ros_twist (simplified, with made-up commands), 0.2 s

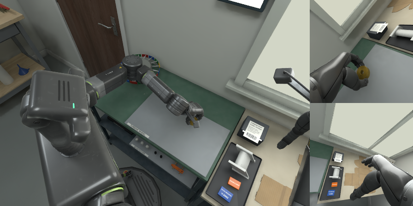R 502 -288 541, 0 0 -100, 100 0 0, 96, tips 15 -12 123, 21 106 124, 4 106 125, -13 107 122, -28 104 102. L 486 20 171, 1 0 -100, -100 -4 -1, 38, tips 15 -21 124, 24 -73 125, 6 -74 125, -10 -43 56, -21 -41 51. Base. Camera 101 -289 943, 29 52 -80, 87 -50 -1

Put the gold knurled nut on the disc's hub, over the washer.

right_twist: {linear: {x: 0.000, y: 0.000, z: 0.000}, angular: {x: 0.00, y: 0.00, z: 0.00}}
right_gripper: {position: 0.096}
right_thumb: {thumb_x: 0.000, thumb_y: 0.000, thumb_z: 0.000}
right_index: {index_x: 0.000, index_y: 0.000, index_z: 0.000}
right_middle: {middle_x: 0.000, middle_y: 0.000, middle_z: 0.000}
right_ring: {ring_x: 0.000, ring_y: 0.000, ring_z: 0.000}
right_little: {little_x: 0.000, little_y: 0.000, little_z: 0.000}
left_twist: {linear: {x: -0.007, y: 0.277, z: 0.002}, angular: {x: -0.01, y: 0.00, z: 1.14}}
left_gripper: {position: 0.024}
left_thumb: {thumb_x: 0.000, thumb_y: 0.000, thumb_z: 0.000}
left_index: {index_x: 0.000, index_y: 0.000, index_z: 0.000}
left_middle: {middle_x: 0.000, middle_y: 0.000, middle_z: 0.000}
left_ring: {ring_x: 0.000, ring_y: 0.000, ring_z: 0.000}
left_little: {little_x: 0.000, little_y: 0.000, little_z: 0.000}
cmd_vel: {linear: {x: 0.000, y: 0.000}, angular: {z: 0.00}}
